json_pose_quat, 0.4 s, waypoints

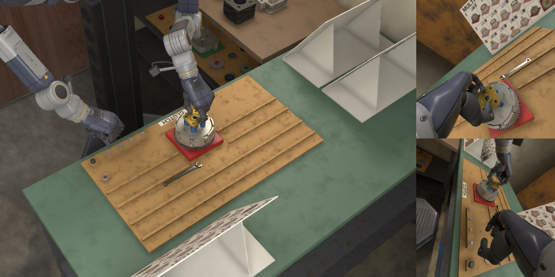R 347 -282 102, 1 3 -100, 50 86 3, 8, tips 18 30 106, 18 64 108, 6 44 75, -10 40 66, -22 39 60. L 444 -30 112, 3 -3 -100, -100 0 -3, 15, tips 17 -25 108, 17 -66 108, 6 -45 63, -10 -43 56, -22 -42 51. Base. Camera 1306 -699 1303, -49 42 -76, 61 79 3
{"right": {"position": [0.347, -0.282, 0.102], "rotation": [0.003, 0.259, 0.966, 0.017], "gripper": 0.008, "thumb": [0.018, 0.030, 0.106], "index": [0.018, 0.064, 0.108], "middle": [0.006, 0.044, 0.075], "ring": [-0.010, 0.040, 0.066], "little": [-0.022, 0.039, 0.060]}, "left": {"position": [0.444, -0.030, 0.112], "rotation": [0.001, 0.705, -0.709, 0.022], "gripper": 0.015, "thumb": [0.017, -0.025, 0.108], "index": [0.017, -0.066, 0.108], "middle": [0.006, -0.045, 0.063], "ring": [-0.010, -0.043, 0.056], "little": [-0.022, -0.042, 0.051]}, "base": [0.000, 0.000, 0.000]}

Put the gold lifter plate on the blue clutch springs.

{"right": {"position": [0.346, -0.282, 0.102], "rotation": [0.002, 0.261, 0.965, 0.018], "thumb": [0.018, 0.029, 0.106], "index": [0.018, 0.063, 0.108], "middle": [0.006, 0.043, 0.075], "ring": [-0.010, 0.041, 0.065], "little": [-0.021, 0.039, 0.060]}, "left": {"position": [0.445, -0.030, 0.105], "rotation": [0.013, 0.702, -0.711, 0.034], "gripper": 0.000, "thumb": [0.018, -0.043, 0.099], "index": [0.020, -0.050, 0.100]}}
